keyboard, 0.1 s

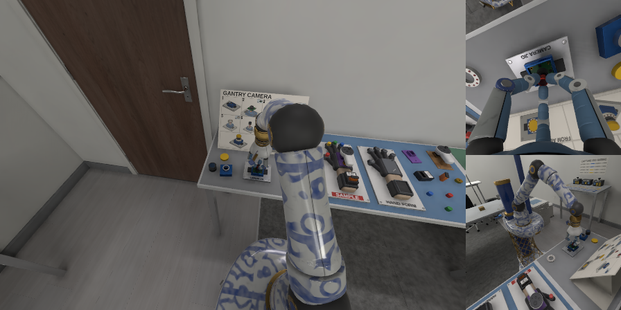R 117 664 515, 0 100 1, -51 0 86, 13, tips 0 -15 146, 12 7 147, -13 7 146. Base. Camera 728, 0 76 65, 100 0 0

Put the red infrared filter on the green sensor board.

> x12
